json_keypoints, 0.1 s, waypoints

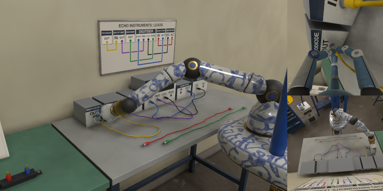R 689 466 916, 85 15 -51, -53 25 -81, 5, tips 0 -7 143, 12 5 145, -12 4 145. Base. Camera -330 1025 1435, 72 -61 -33, -64 -77 2
{"arm": {"points": [587.5, 447.4, 977.1, 696.1, 462.7, 926.6, 682.7, 469.1, 906.2], "thumb": [0.0, -6.8, 142.9], "index": [11.8, 4.8, 144.6], "middle": [-11.5, 4.1, 144.5]}, "base": [0.0, 0.0, 0.000]}

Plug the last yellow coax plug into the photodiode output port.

{"arm": {"points": [589.4, 447.1, 977.4, 696.5, 463.1, 924.7, 685.9, 468.2, 908.5], "thumb": [0.0, -3.1, 141.0], "index": [-8.1, 0.1, 133.7], "middle": [6.5, -1.0, 133.8]}, "base": [0.3, -0.5, 0.000]}
